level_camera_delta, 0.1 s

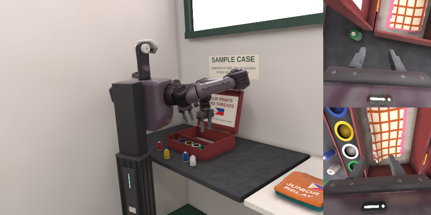R 240 506 1621, 0 100 1, 80 -1 61, 55. L 167 525 1929, 26 92 -28, -73 0 -68, 54. Base. Camera 653, -2 21 98, 100 8 0

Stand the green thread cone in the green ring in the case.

R500500500 L514513529493498493500 B500500500
